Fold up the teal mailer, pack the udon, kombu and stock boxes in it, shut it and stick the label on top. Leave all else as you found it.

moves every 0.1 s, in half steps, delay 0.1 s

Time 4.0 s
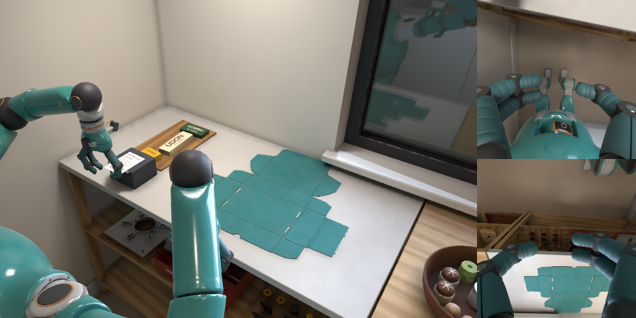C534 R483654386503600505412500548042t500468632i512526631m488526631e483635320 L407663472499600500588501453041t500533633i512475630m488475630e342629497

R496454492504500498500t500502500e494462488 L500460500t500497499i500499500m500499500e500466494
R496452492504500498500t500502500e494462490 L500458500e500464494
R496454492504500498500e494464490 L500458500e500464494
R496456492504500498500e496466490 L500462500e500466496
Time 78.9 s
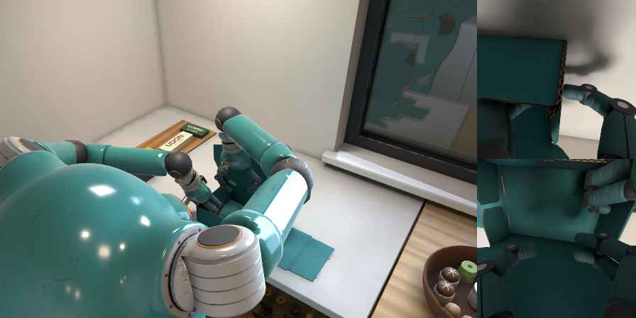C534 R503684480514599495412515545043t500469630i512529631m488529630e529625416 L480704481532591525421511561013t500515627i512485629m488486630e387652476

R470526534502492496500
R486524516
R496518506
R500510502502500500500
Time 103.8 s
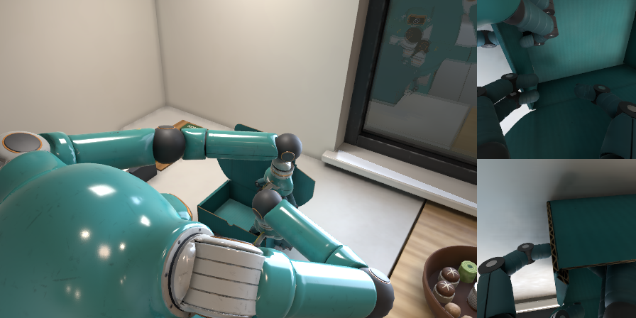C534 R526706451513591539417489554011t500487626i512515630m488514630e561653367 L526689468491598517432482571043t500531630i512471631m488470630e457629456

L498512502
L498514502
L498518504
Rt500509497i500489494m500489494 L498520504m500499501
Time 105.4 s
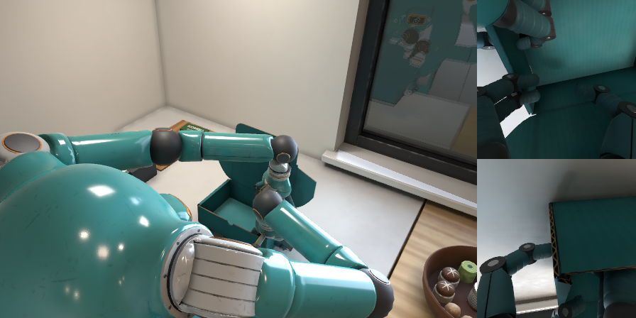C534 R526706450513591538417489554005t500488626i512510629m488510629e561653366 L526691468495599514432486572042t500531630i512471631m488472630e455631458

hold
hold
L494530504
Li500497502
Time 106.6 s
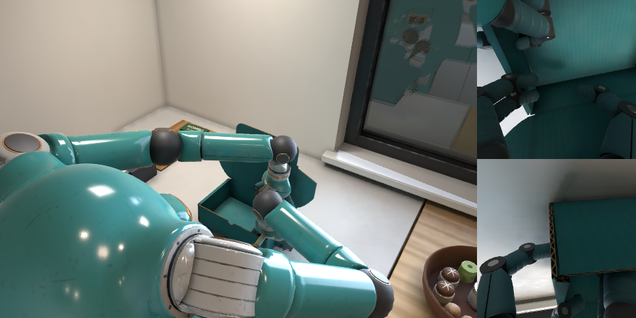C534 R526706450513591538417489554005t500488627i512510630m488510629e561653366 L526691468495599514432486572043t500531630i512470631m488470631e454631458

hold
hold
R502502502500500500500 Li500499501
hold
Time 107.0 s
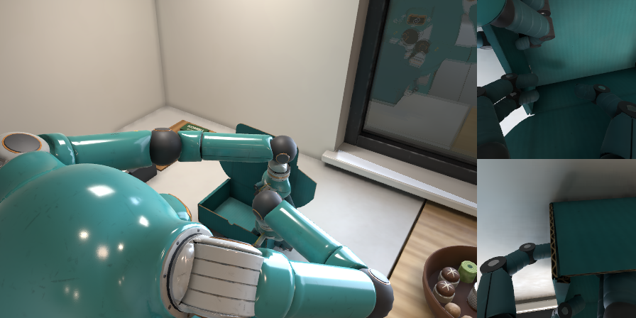C534 R526706450514591538417490554005t500489626i512510630m488510629e561653366 L526691468495599514432486572043t500531630i512470631m488470631e454631458

hold
Li500499501
Rt500507498i500493495m500492495 L494530504
Rt500503499i500497498m500497498 L492518506
Rt500499500i500501500m500501500 L488504508
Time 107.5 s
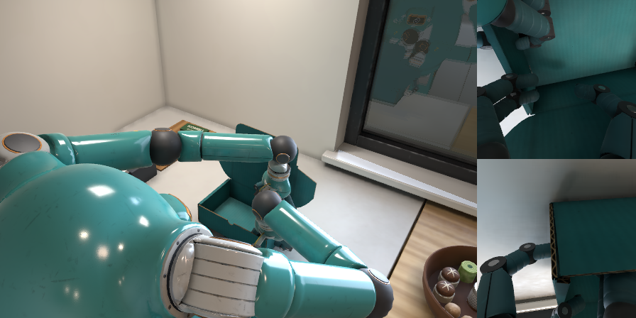C534 R526706450514591538417490555005t500489626i512511630m488511630e561654366 L526691468495599514432486572043t500531630i512470631m488471631e454631458

Rt500498500i500502500m500501500 L474482514502496508500
Rt500496501i500503500m500502500 L454462521498492504500m500499502
Rt500495501i500504500m500504500 L428456527494486496500i500501499m500502499
Rt500487503i500511500m500513500 L406470533488482494500m500503497
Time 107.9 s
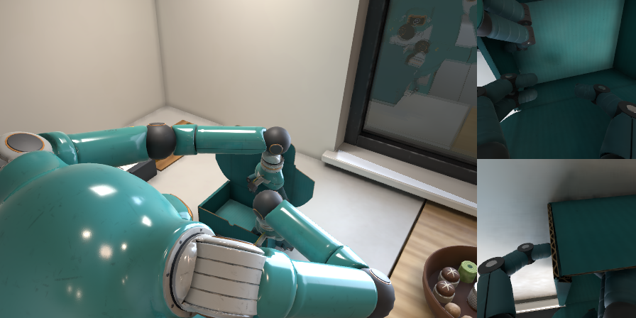C534 R527706451514591538417490554011t500486627i512513630m488513630e561654367 L518685472493599513429486569045t500531630i512469632m488468634e450631463

R496496500500500502500t500488501i500512500 L398482537484482492500
R492484498t500491501 L402488537484482492500e391508555
R492468496498500502500i500505501 L422492529488484494500e411492543
R494458496494500504500t500498501 L444494521492490496500e438490527
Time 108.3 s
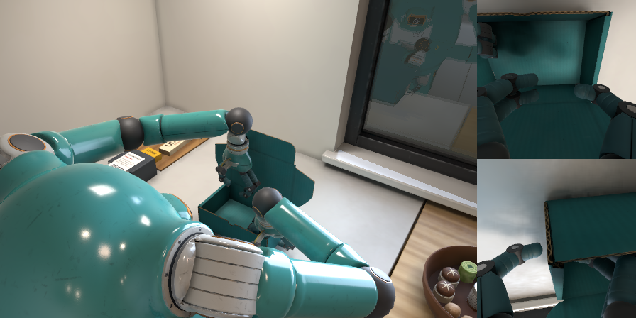C534 R526703450513591538417489554034t500474629i512525630m488525630e561653367 L497681479499600503420497560043t500531630i512470631m488471631e427634477

R498452496486500506500 L458500516494492498500
R500450498480500510500 L456498523498490500500
R498452500476500512500 L432496537498486502500
R498456500476500512500 L407494551498482502500
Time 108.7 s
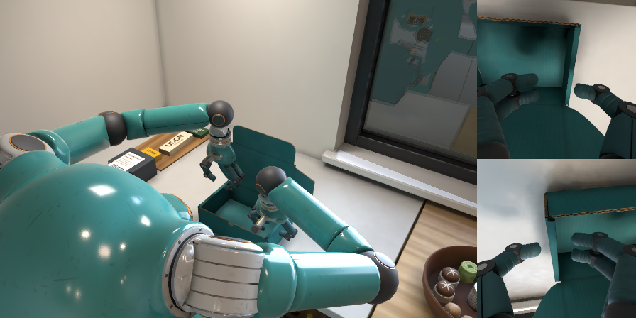C534 R525693450509595531417490555037t500472629i512526631m488526630e563647371 L489679483500600500417500555043t500531630i512470631m488471631e415632482

R498466500480500508500 L391492561500480500500
R500476498486498506500 L385492567500480500500
R504482496492490504500 L385494573500482502500
R510484492498482500500 L389496579500484502500
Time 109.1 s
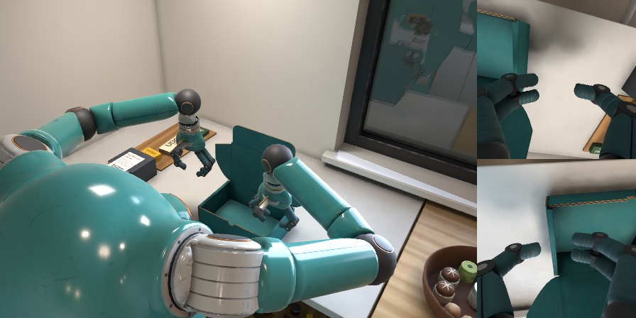C534 R525685449502599517418492556037t500472629i512526631m488526630e562642377 L466677496500600500410500543043t500531630i512470631m488471631e393631485

R518476488502466500500 L391498583498484500500
R526464482504450500500 L393498585498486500500
R532456482506440500500 L395498585500488502500
R536454482506436500500 L395500585500488502500
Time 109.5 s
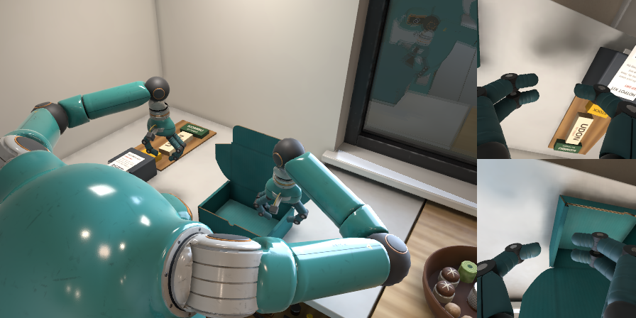C534 R529678446497598518405492529037t500472629i512526631m488526630e566637373 L440676516500600499405501531043t500531630i512470631m488471631e375627483

R540456486506434500500 L397500583500488500500
R542458492504434500500 L405500577500488500500e470478492
R546458495504434500500 L427500559500492502500
R550458497506434500500 L450500539502494502500
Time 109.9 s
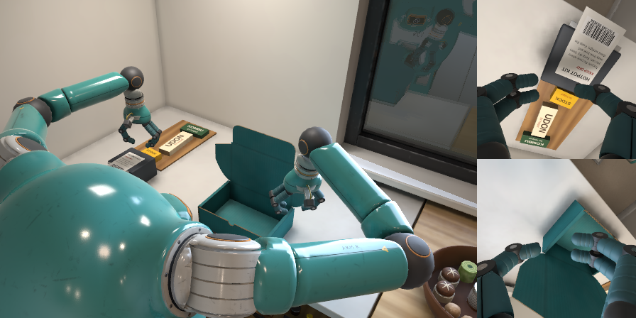C534 R538668444489597519402492480037t500472629i512526631m488526630e571629365 L418675533500600499402501522043t500531630i512470631m488471631e366622481

R552458499506434500500 L476502518
R550458499506434500500 L492500506
R548460499506436500500
R546462499504440500500
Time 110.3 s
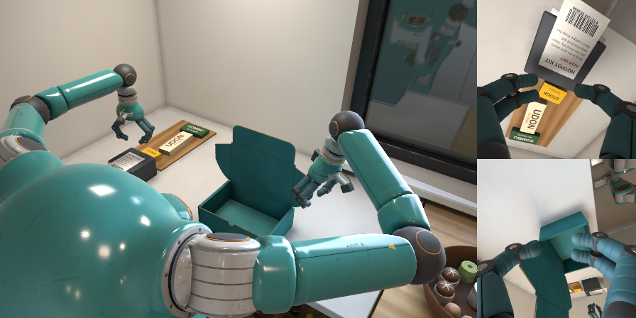C534 R549659443480597516423495436037t500472629i512526631m488526630e573623363 L414675537500600500402500521043t500531630i512470631m488471631e365621481

R534470498504454500500
R522480500504470500500
R512492500502484498500
hold
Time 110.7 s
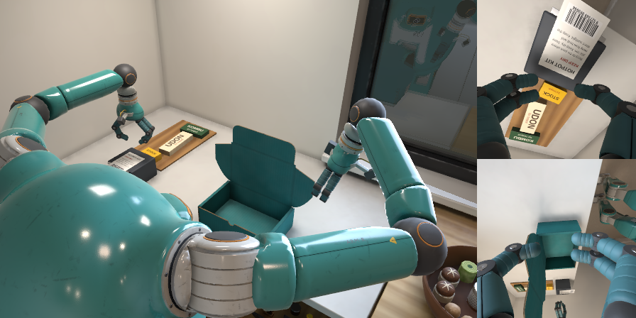C534 R555653443476596513445497416037t500472629i512526631m488526630e573620364 L414675537500600500402500521043t500531630i512470631m488471631e365621481

hold
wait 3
R498500500
hold
hold
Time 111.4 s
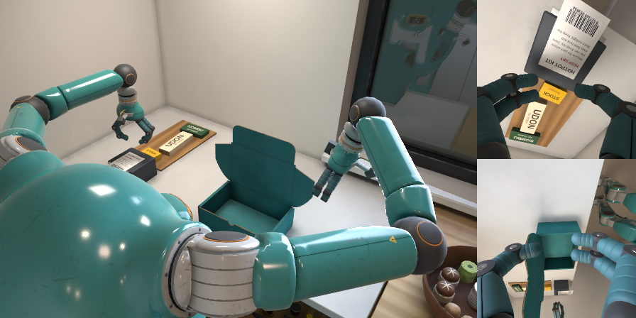C534 R555653443477596512446498416037t500472629i512526631m488526630e573619365 L414675537500600500402500521043t500531630i512470631m488471631e365621481

hold
Lt500501501i500499501m500499501
Lt500509509i500491509m500490509
Lt500524516i500475516m500474516
Lt500537514i500463514m500463514
Lt500534506i500468506m500468506
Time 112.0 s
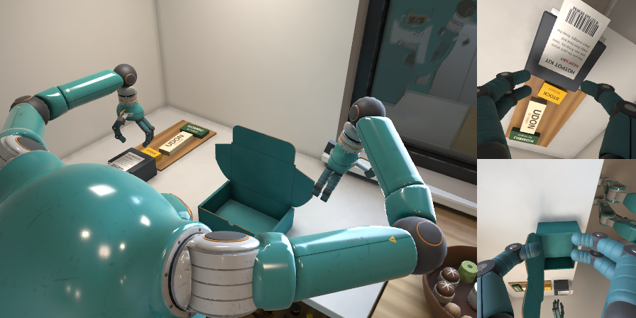C534 R555653443477596512446498416037t500472629i512526631m488526630e573619365 L414675537500600500402500521065t500541640i512459641m488458641e365621481

Lt500520500
Lt500508499i500493499
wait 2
Rt500499502i500502501m500502502
Rt500492509i500511509m500511510
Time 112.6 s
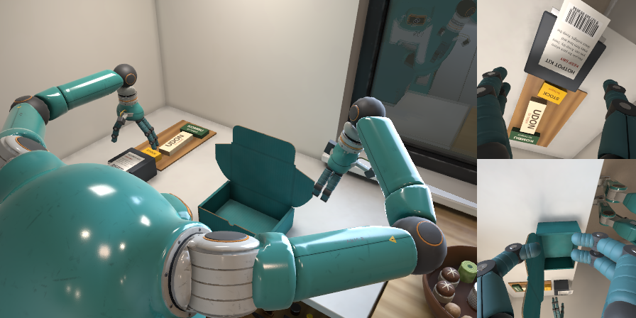C534 R555653443477596512446498416037t500472629i512526631m488526630e573619365 L414675537500600500402500521126t500575646i512426647m488426647e365621481

Rt500476516i500527516m500528517
Rt500461514i500540514m500540514
Rt500468507i500534506m500534506
Rt500481501
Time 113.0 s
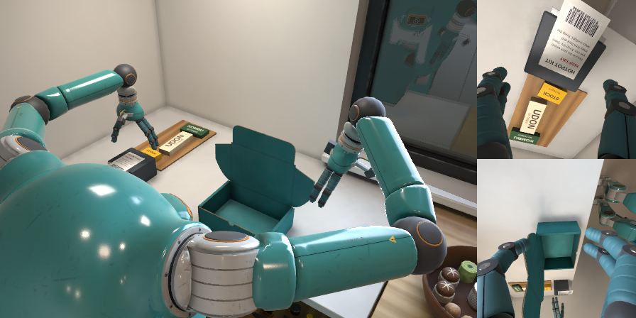C534 R555653443477596512446498416089t500448646i512554647m488554647e573619365 L414675537500600500402500521126t500575646i512426647m488426647e365621481

Rt500489498i500508498m500507498
Ri500503499
Rt500497499
Rm500501500 B500501499
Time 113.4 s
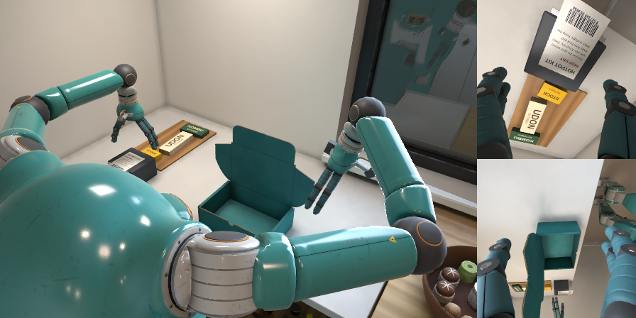C534 R555653443477596512446498416126t500426646i512574646m488573647e573619365 L414675537500600500402500521126t500575646i512426647m488426647e365621481

B501505496
B502510491
B504515485
R498500502 B505521481
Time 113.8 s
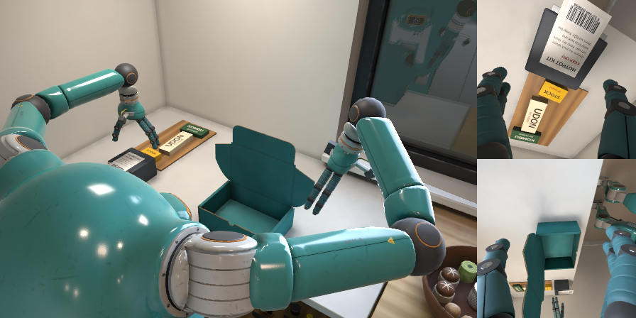C534 R555653443477596513445498416126t500425645i512574646m488574646e572619365 L415675538500600500402500522126t500575646i512426647m488426647e365621483

B506525477
B507529473
B508532470
B508534467
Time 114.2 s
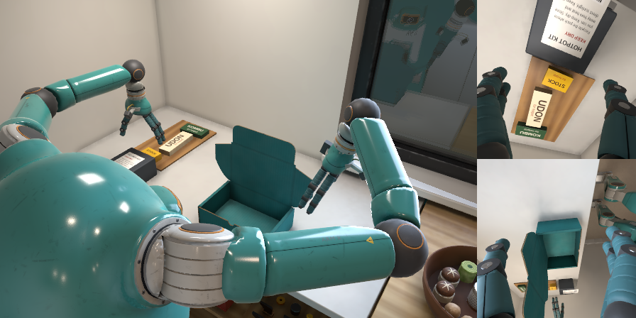C534 R552653443478596514440498420126t500425645i512574646m488574647e564619363 L419675548500600500404500528126t500575646i512426647m488426647e365621496

L500502502 B509535466
B509536466
B509536467
B508534467
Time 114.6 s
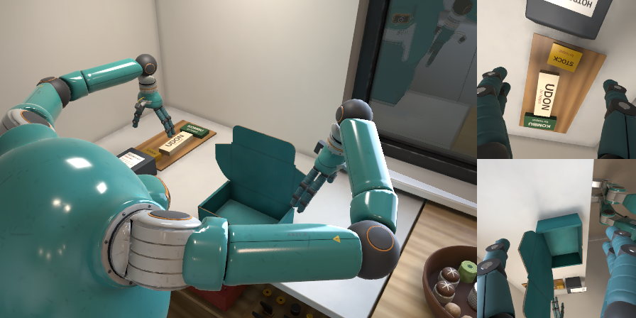C534 R548653443479596516432498427126t500425645i512574646m488574647e552619362 L427675561500600500407500538126t500575646i512426647m488426647e368621515

B508532469
B507529472
B506526476
B505522480
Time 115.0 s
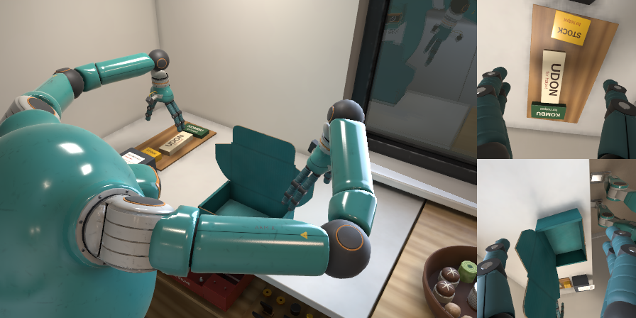C534 R545653443481596518425498434126t500425645i512574646m488574647e541619363 L435675572500600500411500546126t500575646i512426647m488426647e372621531

B504517484
B503511489
B501506494
hold
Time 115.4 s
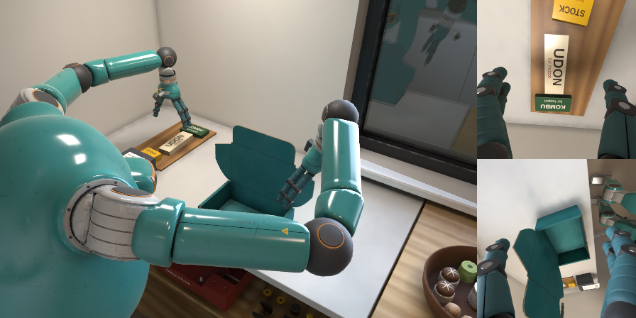C534 R543653444482596519422498437126t500425645i512574646m488574647e535619363 L439676578500600500414500551126t500575646i512426647m488426647e375621540

hold
hold
hold
hold
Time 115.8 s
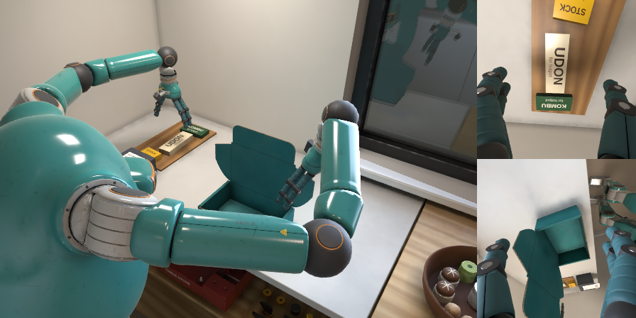C534 R543653443482596519422498438126t500425645i512574646m488574647e535619363 L440675578500600500414500551126t500575646i512426647m488426647e375621541

Rt500509500i500491500m500491500 L500504500t500491500i500509500m500508500
Rt500512500i500487500m500488500 L500508500t500488500i500512500m500512500
Rt500511500i500488500m500489500 L502518502t500490499i500511499m500511499
Rt500508500i500489500m500489500 L502524504t500492499i500510499m500510499
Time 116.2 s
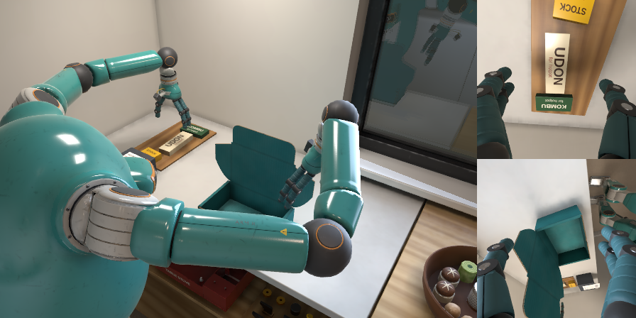C534 R543653443482596519422498438116t500433646i512566647m488566647e535619363 L440676578500600500414500551116t500567646i512434647m488434647e375622541

Rt500507500i500488500m500489500 L502528504t500493500i500511500m500511500
Rt500506500i500488500m500489500 L502528504t500494500i500512500m500512500
Rt500506500i500488500m500489500 L504528504t500494500i500512500m500512500
Rt500507500i500488500m500489500 L504528504t500493500i500511500m500511500
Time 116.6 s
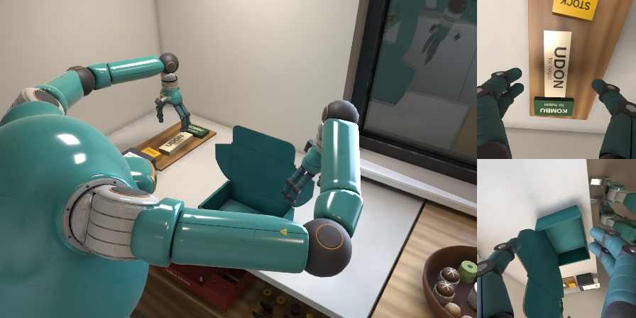C534 R543653443482596519422498438092t500443646i512551647m488552647e535619363 L440682579500600500414500551093t500558646i512448647m488448647e377624541

Rt500507500i500488500m500489500 L502528504t500492500i500505500m500505500
Rt500508500i500488500m500489500 L502528504t500492500i500504500m500504500
Rt500509500i500488500m500488500 L504528504t500491500
Rt500509500i500488500m500488500 L502528502t500501500i500503500m500503500
